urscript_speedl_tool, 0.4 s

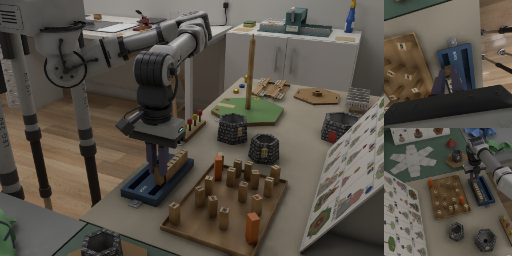R -73 429 687, 0 100 0, -90 0 44, 15. Camera 495, 0 43 90, 100 0 0

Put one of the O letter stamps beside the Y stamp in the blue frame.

speedl(in_tool([-0.006, -0.002, 0.021, 0.01, 0.02, -0.02]), a=5)
rq_move(255)
